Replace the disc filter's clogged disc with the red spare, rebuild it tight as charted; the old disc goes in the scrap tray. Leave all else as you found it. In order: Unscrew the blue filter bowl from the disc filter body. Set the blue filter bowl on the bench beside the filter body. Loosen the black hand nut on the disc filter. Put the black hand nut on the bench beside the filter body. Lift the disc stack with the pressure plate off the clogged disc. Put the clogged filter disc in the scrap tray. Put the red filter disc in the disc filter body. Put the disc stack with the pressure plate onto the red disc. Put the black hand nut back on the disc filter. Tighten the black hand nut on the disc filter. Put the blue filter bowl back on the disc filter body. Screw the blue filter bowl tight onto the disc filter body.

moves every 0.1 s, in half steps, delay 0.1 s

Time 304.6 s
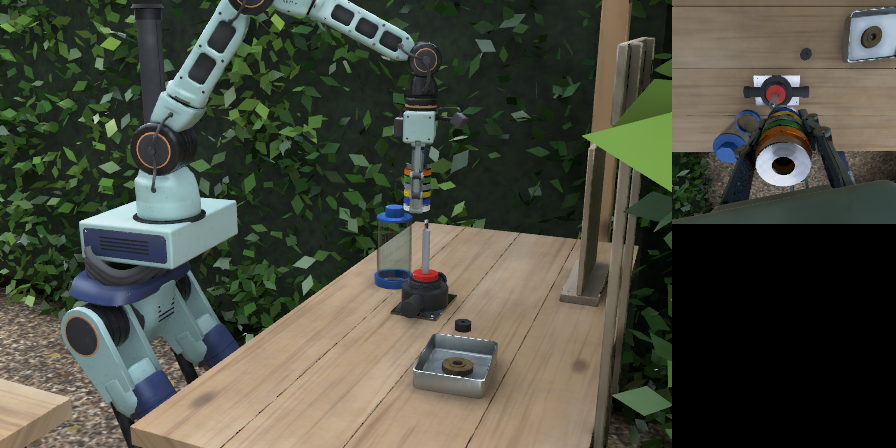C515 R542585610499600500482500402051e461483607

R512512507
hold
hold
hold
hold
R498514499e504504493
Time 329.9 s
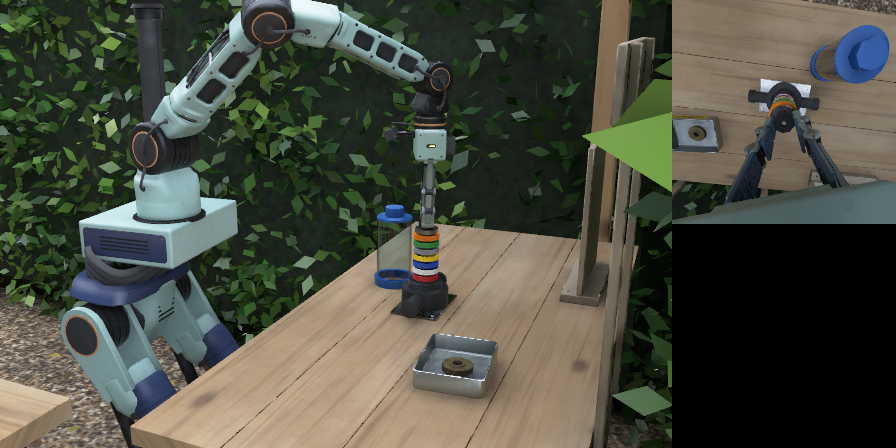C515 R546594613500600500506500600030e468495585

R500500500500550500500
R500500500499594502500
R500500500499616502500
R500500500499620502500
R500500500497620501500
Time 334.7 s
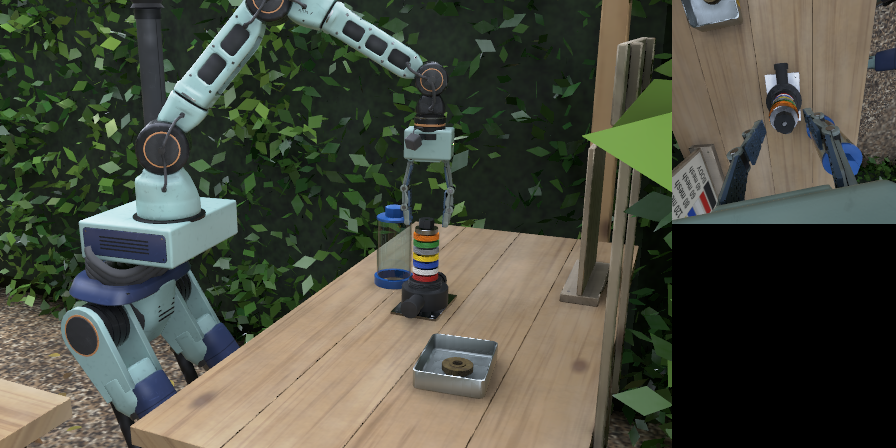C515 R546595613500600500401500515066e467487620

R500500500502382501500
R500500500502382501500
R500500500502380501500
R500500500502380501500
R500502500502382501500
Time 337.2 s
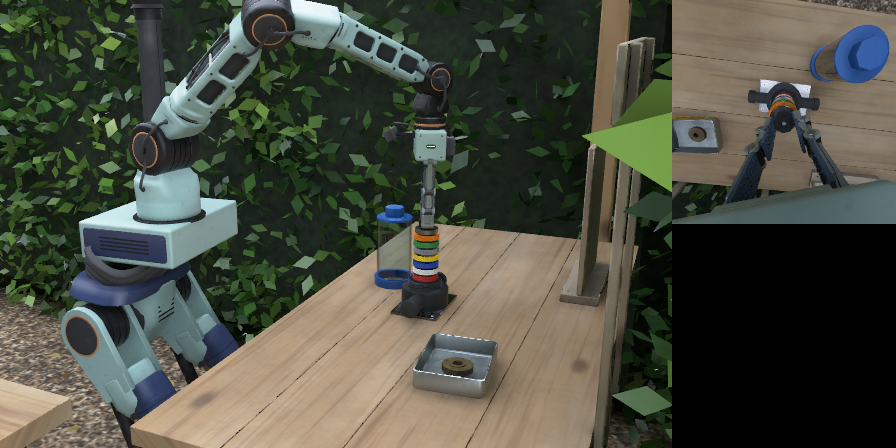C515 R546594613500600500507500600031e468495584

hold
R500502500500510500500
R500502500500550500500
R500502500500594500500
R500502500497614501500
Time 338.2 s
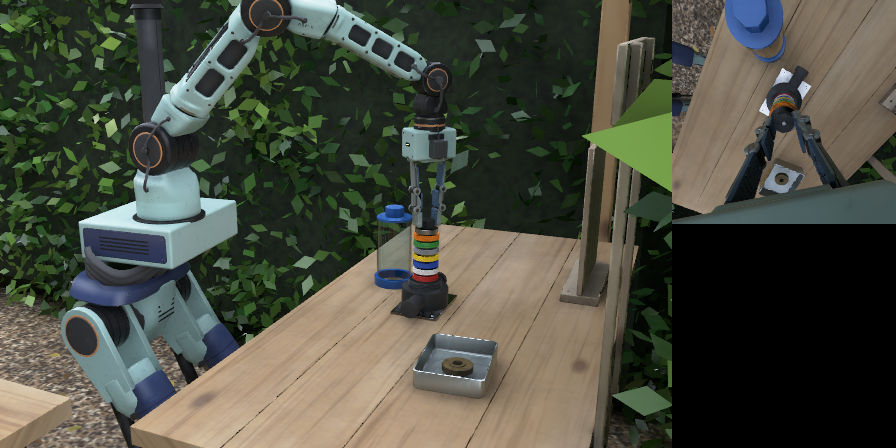C515 R546594612501600501597499524030e467490594

R500502500498620504500
R500502500499620502500
R502502501499618502500
R502502501499622502500
R502502501499622502500
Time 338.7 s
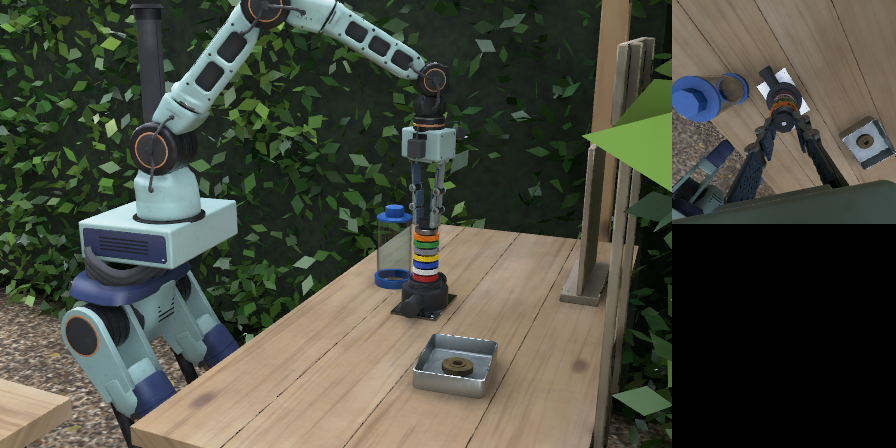C515 R546594613501600500565500424030e467488603

R503502499499622502500
R503502499499620502500
R503502499499620502500
R501502498497618501500
R501502498497622501500
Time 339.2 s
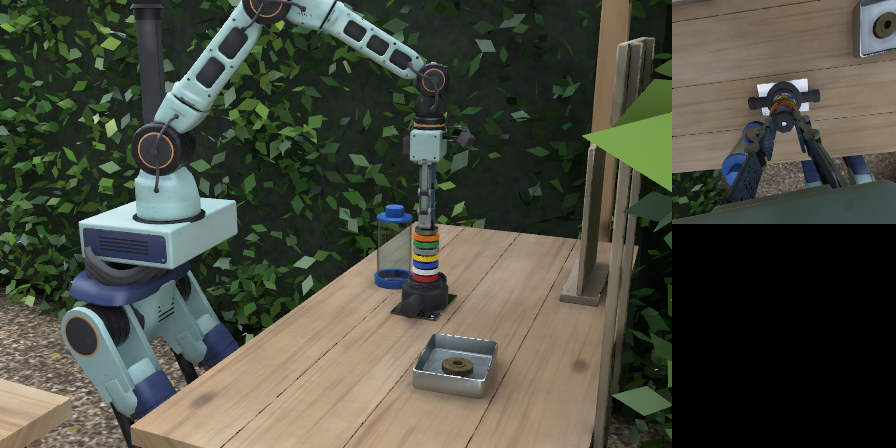C515 R546595613500600501460501409030e467487611

R501502498497622501500
R501502498497622501500
R501502498497622501500
R501500498496618503500
R501500498496618503500
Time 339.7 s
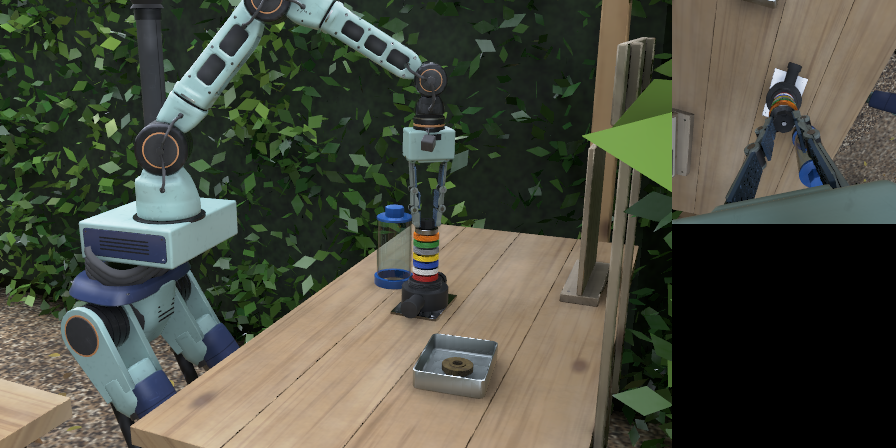C515 R546595613501600501400501498030e466487619

R501500498499620502500
R501500498499618502500
R501500498499620502500
R500500500499622502500
R500500500499612502500e504508522
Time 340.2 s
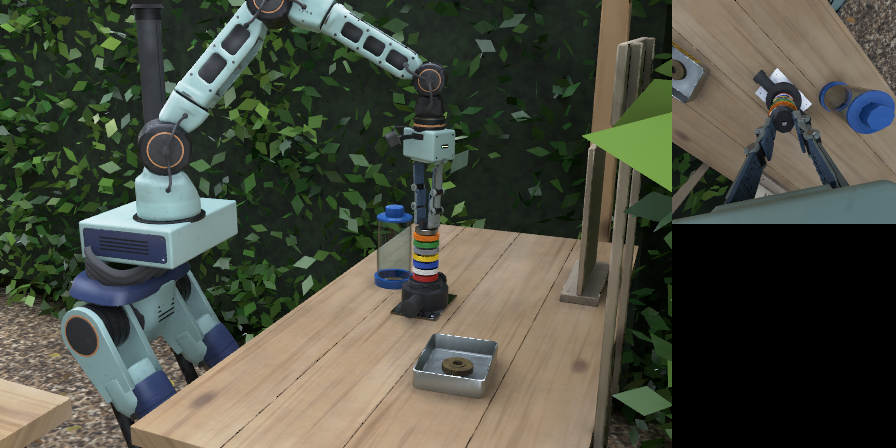C515 R546595613501600501454500589030e467488627

R500500500499570502500
R500500500499524502500
hold
hold
R500500500499500502517
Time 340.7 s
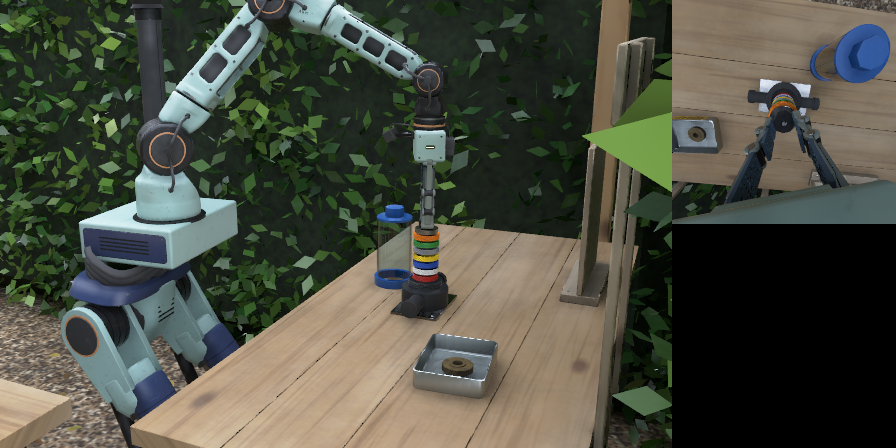C515 R546595613501600500506500600030e467489630

hold
hold
hold
R500500500500492500519
R500500500500456500500
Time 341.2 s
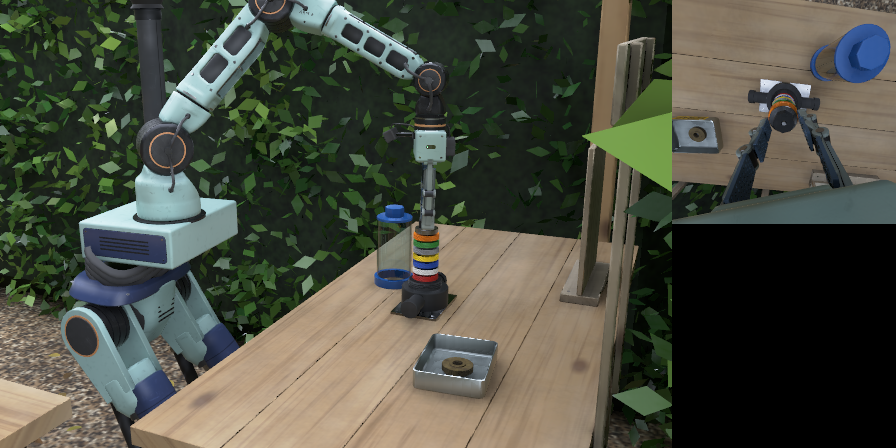C515 R546595613500600500507500600047e468489630

R500500500500418500500
R500500500502398501500
R500500500502394501500
R500500500502394501500
R498500499500396500500
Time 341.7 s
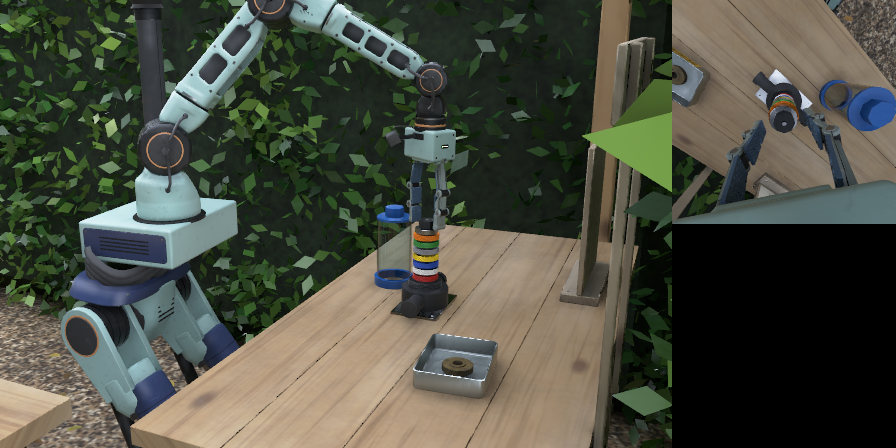C515 R546595613500600500439500580066e467488625

R501500498501394498500
R500500500502396501500
R500500500502396501500
R500502500502396501500
R498500499502396501500
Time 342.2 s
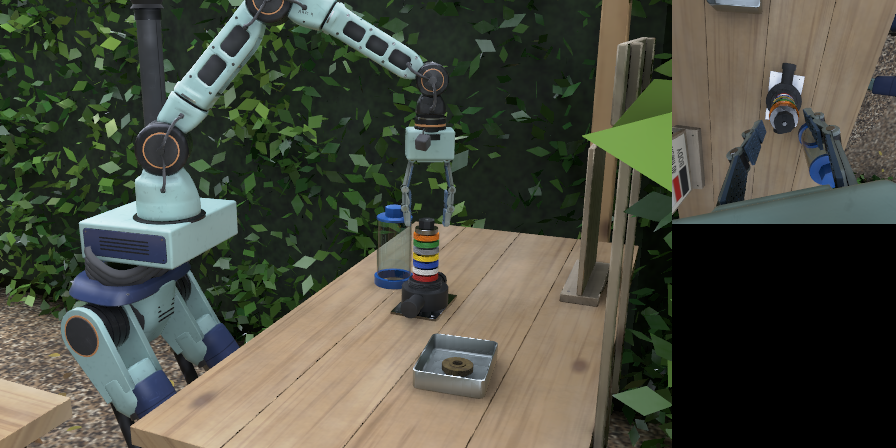C515 R546595613500600500400500493066e467487618

R500500500500402500500
R500500500500438500500
R500500500500478500500
R500500500
R500500500500500500460
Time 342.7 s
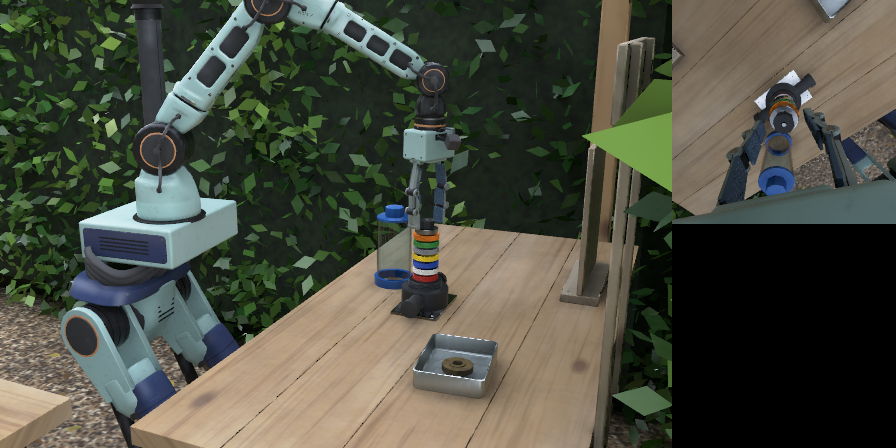C515 R546595612500600500426500433066e467487614

R500500500500502500460
R500500500500502500460
R499500502500500500460
R499500502500500500460
R500500500502500501469
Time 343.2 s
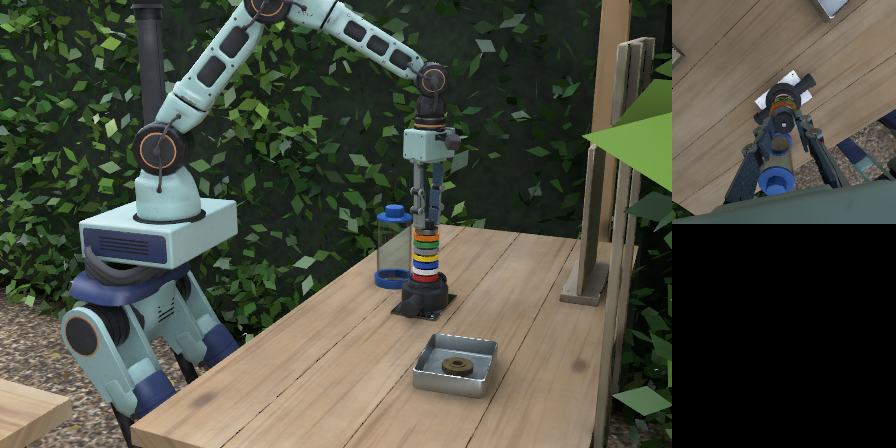C515 R546595613500600500426500433031e467487614

hold
R500500500500500500500
R500500500500508500500
R500500500500544500500
R500500500498582499500
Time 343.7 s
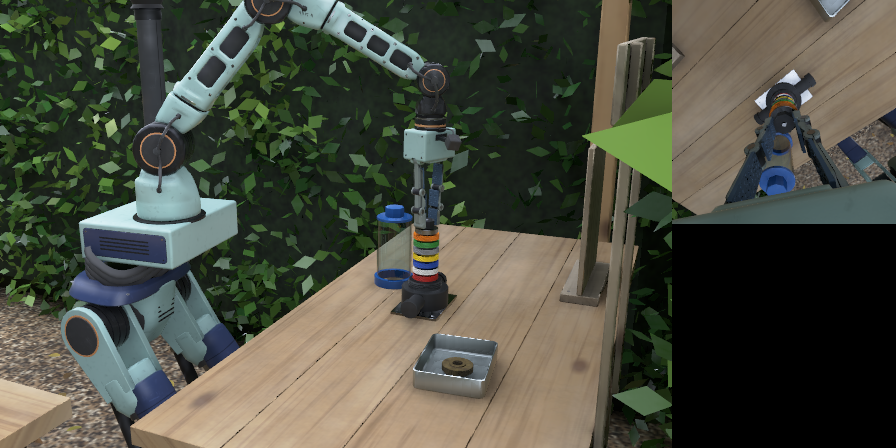C515 R546595613500600500424500435030e467487614

R500500500498602499500
R500500500498604499500
R500500500497606501500
R502500501497606501500
R502500501497604501500
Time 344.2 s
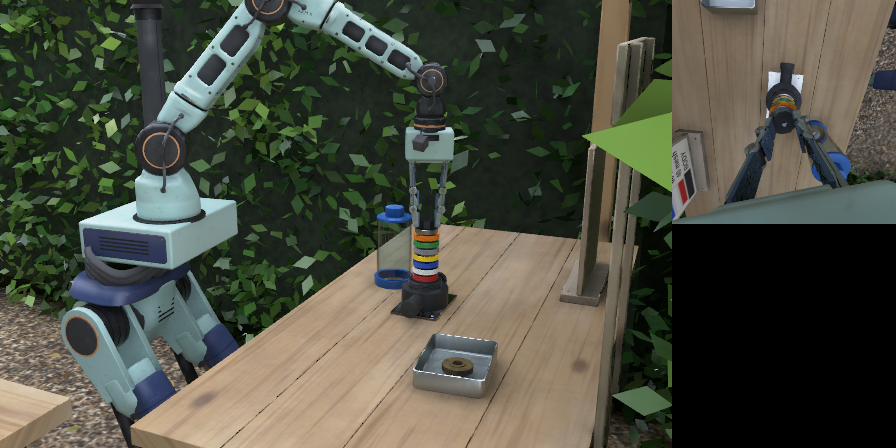C515 R546595612500600501402500518030e467487620

R502500501497602501500
R502500501497602501500
R502500501497602501500
R502500501498588499500
R502500501498570499500
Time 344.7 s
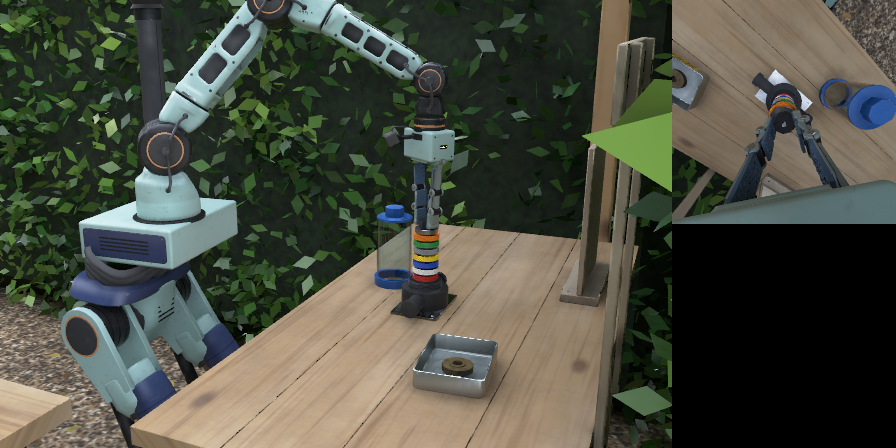C515 R545595613500600500458500591030e467489627

R503500499498554499500
R503500499497544501500
R503500499500530500500
hold
R500500500
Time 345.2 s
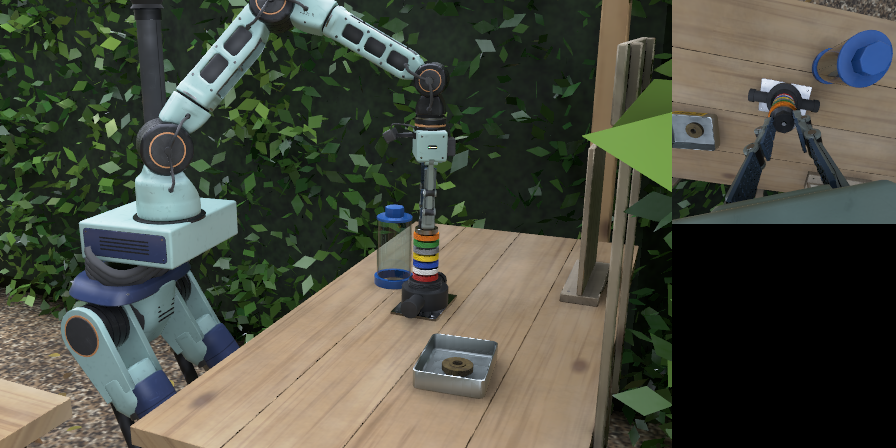C515 R546595613500600500502500600032e468490630

hold
R500500500500504500520
hold
hold
hold
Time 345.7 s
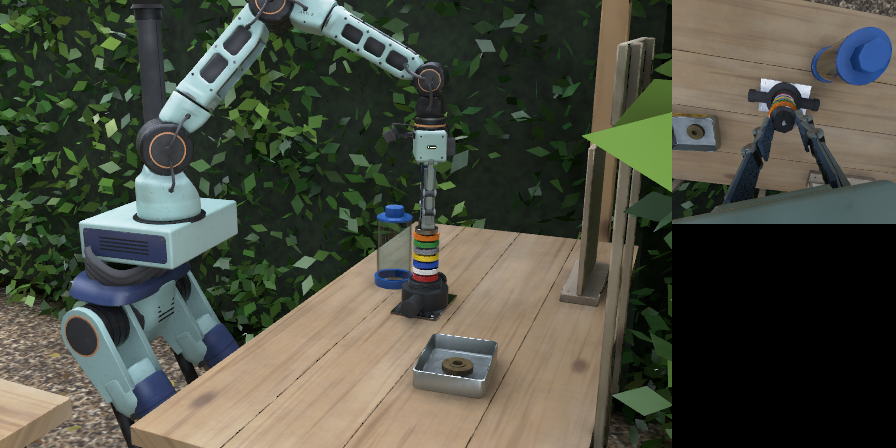C515 R546595613500600500504500600043e468490631

R500498500
R500480500
R499460502500490500500
R497456510500456500500
R493464521500420500500
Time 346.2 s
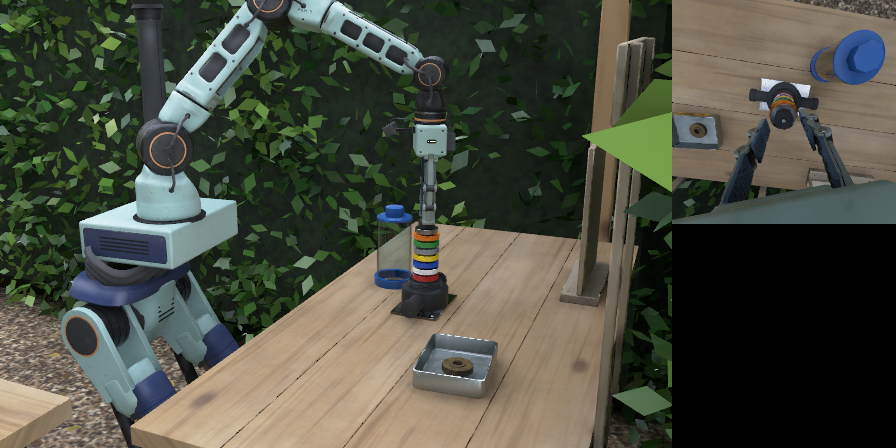C515 R546591613500600500502500600052e466488630

R490474531500402500500
R485482537502402501500
R485488540502400501500
R485492542500400500500
R484496543500400500500
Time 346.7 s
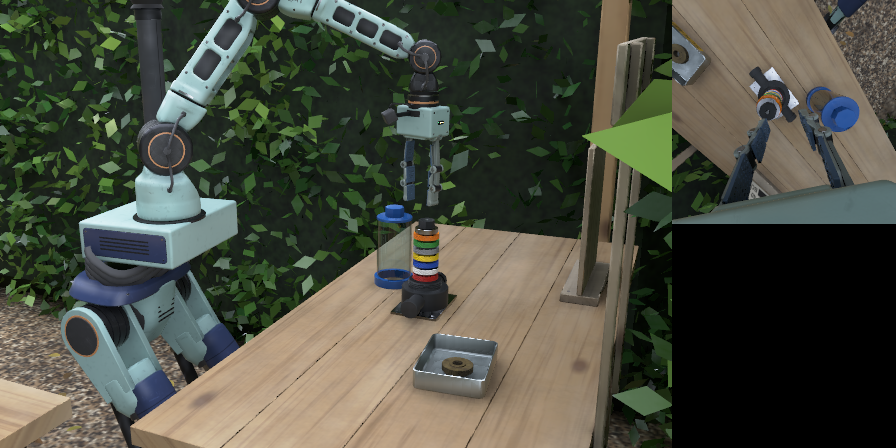C515 R543584621500600500426500567052e461484627

R485496544502400501508
R486498543501400503500
R485500542501400503500
R485500542502402501500
R485500542503402499500
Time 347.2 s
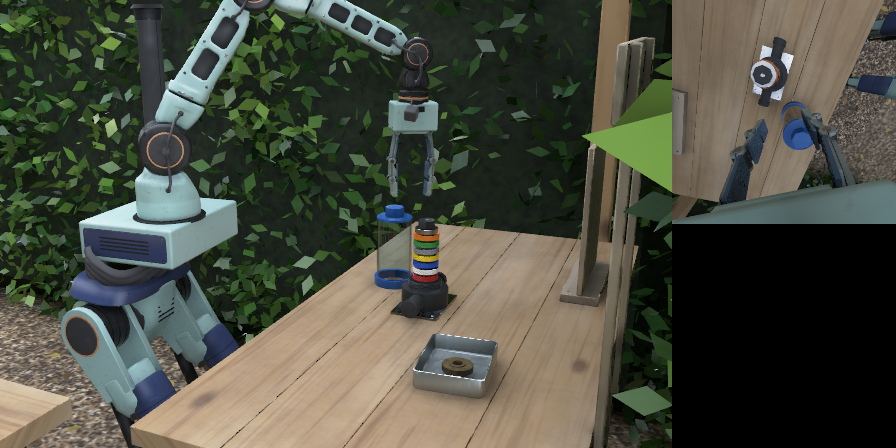C515 R539583633500600500402500480060e458482625

R485502542502398501500
R485506542500400500500
R485512542500400500500
R485514540502400501500
R489522533502404501500
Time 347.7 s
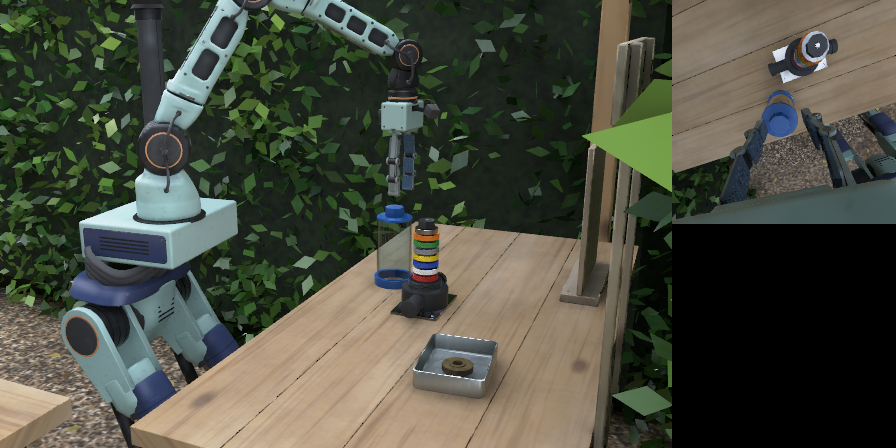C515 R535584644500600499458500409060e456480624

R493526521502416501500
R496518512502450501500
R498506504500482500500
hold
hold
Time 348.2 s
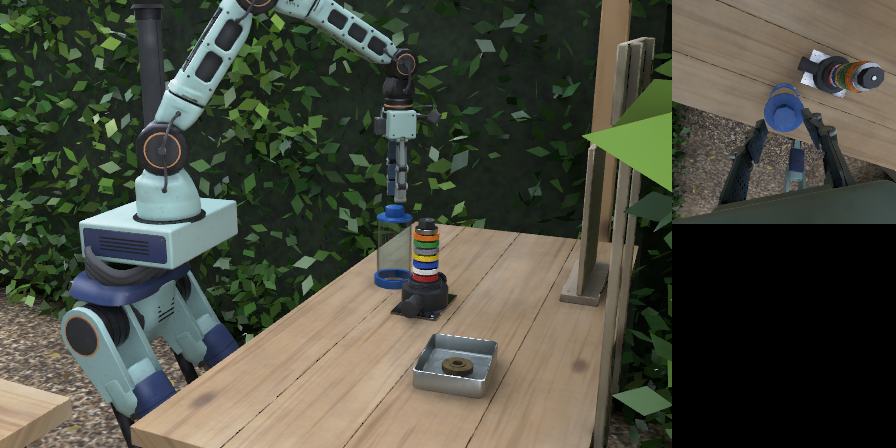C515 R533589649500600500516500401060e458482623

R498518499500504500500
R495538497500506500500
R496546498
R498540499500502500500
R498524499
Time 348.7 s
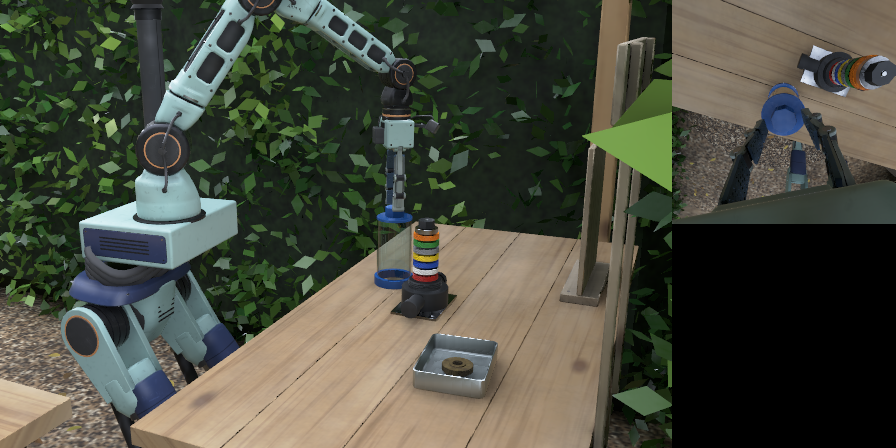C515 R532595649500600500513500401060e460483623

R500508500
hold
R500500500500500500460
R500500500500500500460
R500500500500500500460
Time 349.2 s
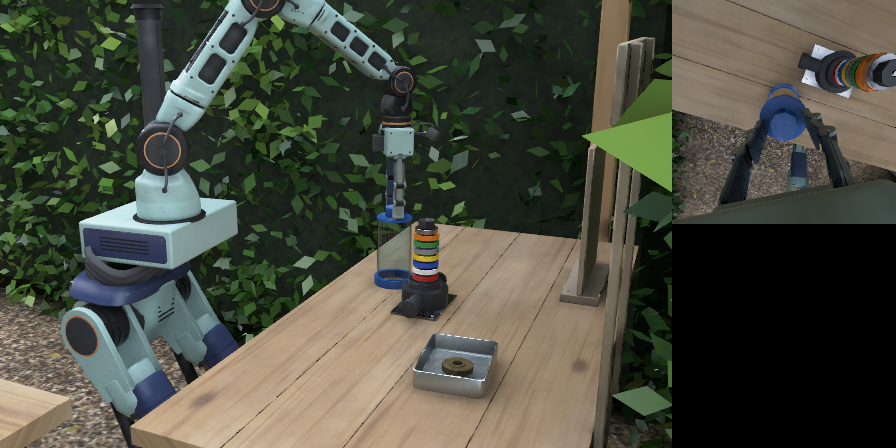C515 R532598649500600500513500401058e461484624

R500500500500500500460
R500500500500500500490
R500500500500500500490
R500500500500500500490
hold
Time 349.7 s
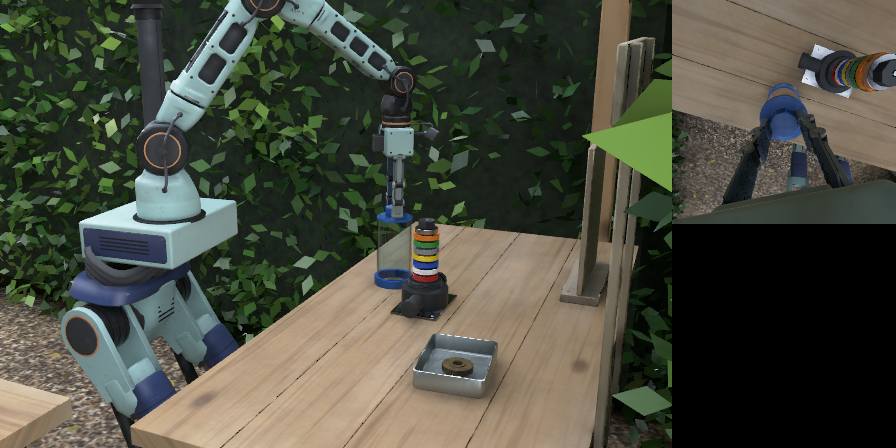C515 R532598649500600500513500401042e461484624

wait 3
R500472500500488500500
R501442498502470501500
R502412496502440501500
R503398495502412501500
R505392491501398498500
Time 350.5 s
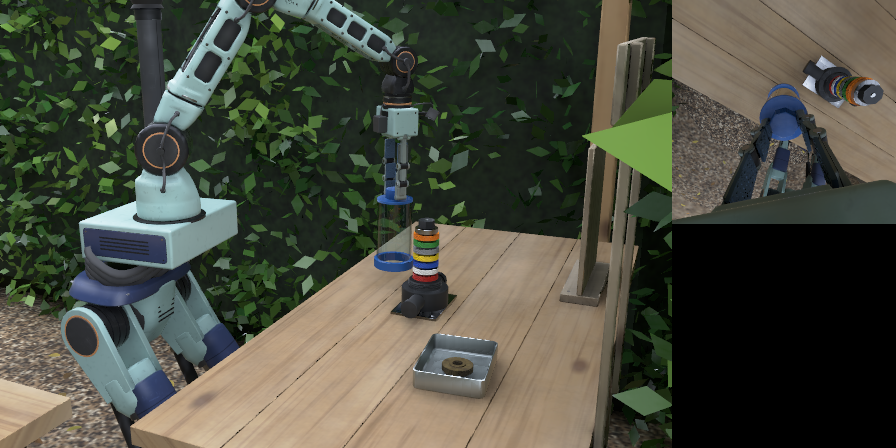C515 R532585649500600500545500411042e458481621

R507394488501396498500
R510396478500396500500
R514398469502394501500
R516406457502394501500
R521418443500396500500
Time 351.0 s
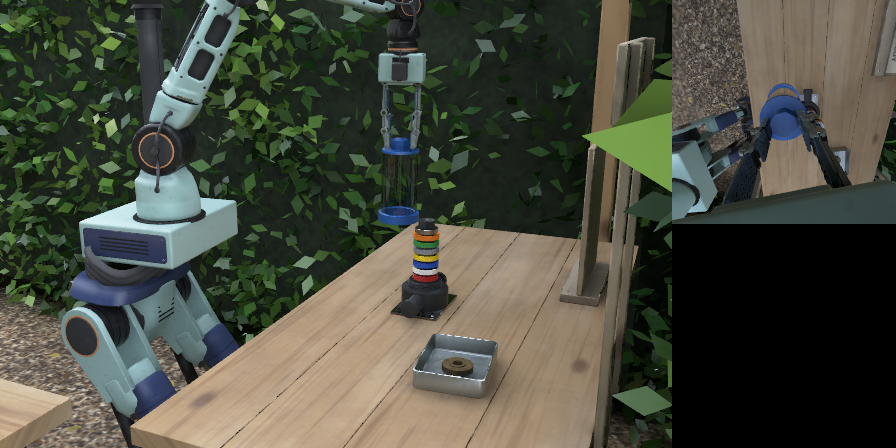C515 R535556643500600500599500487042e452478615

R530432427500394500500
R535452414502394501500
R538468404503396499500
R536482408501400498500
R525504432501420498500
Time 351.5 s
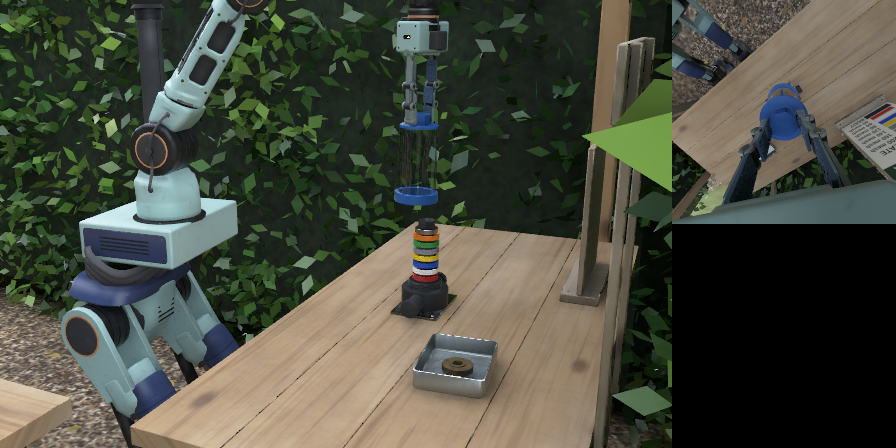C515 R543542621500600501567500574042e457481606

R516518457500440500500
R506516480498468499500
R502504496
hold
R500498500500500500500
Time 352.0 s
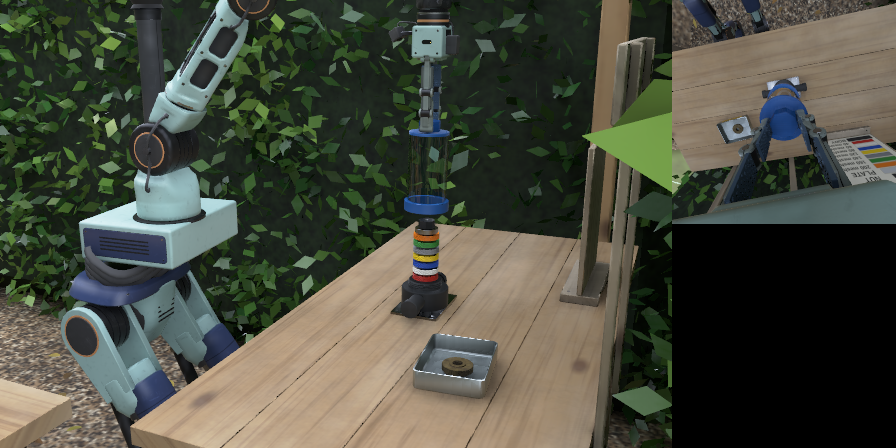C515 R546544613500600500536500593042e460483600

R500504500500498500500
R500522500500492500500
R502544501502482501500
R500564500502476501500
R500572500500472500500
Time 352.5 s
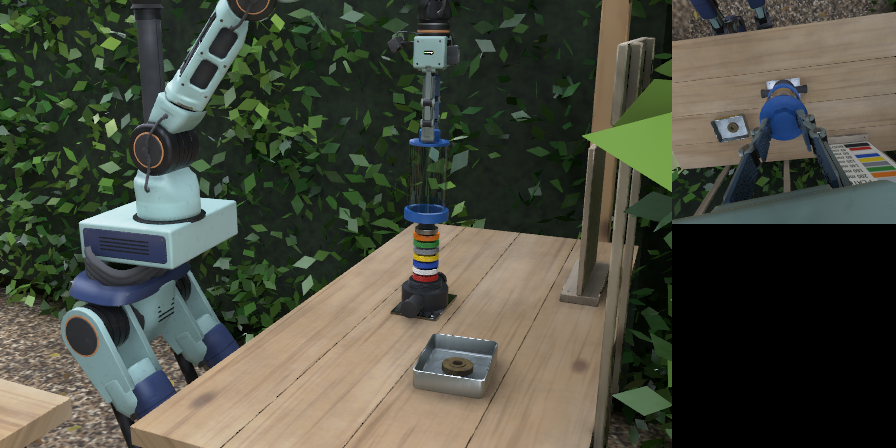C515 R546551613500600500527500596042e460484599

R497576501500470500500
R499574502500472500500
R498576499500472500500
R498572499500472500500
R498568499500474500500
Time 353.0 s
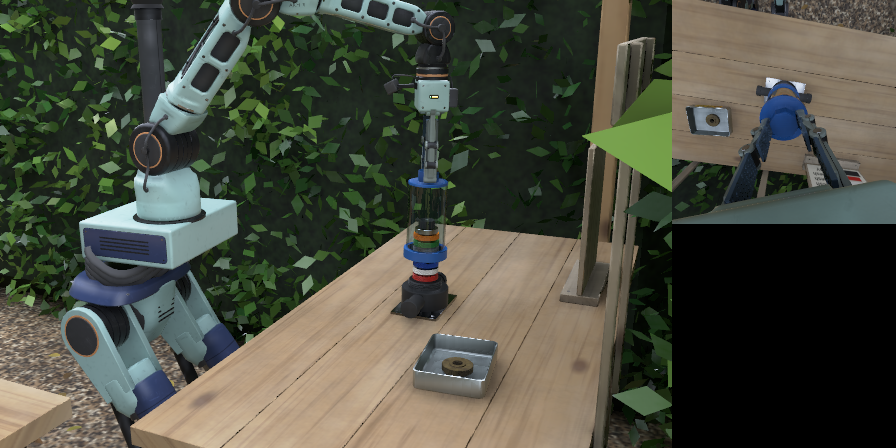C515 R546572613500600500500500600042e462486596

R499560502502480501500
R499542502502488501500
R500526500
R498512499
hold
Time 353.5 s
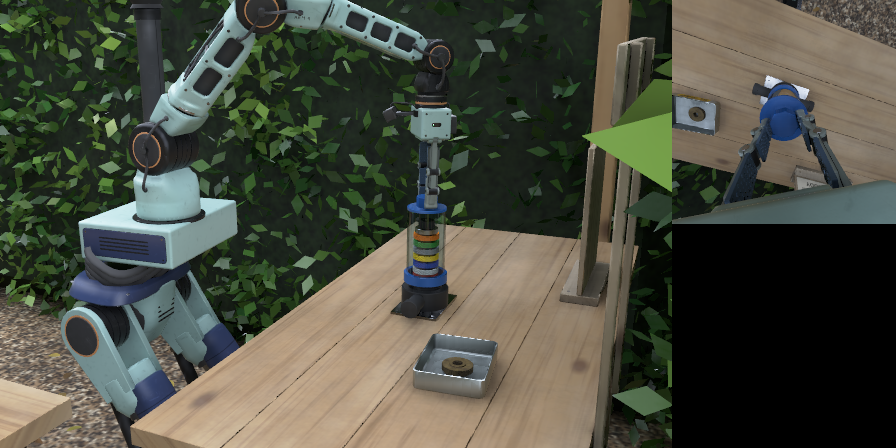C515 R546584613500600500487500599042e465489593

hold
R500510500500550500500
R499510502498598499500
R499512502497616501500
R501512503499616502500
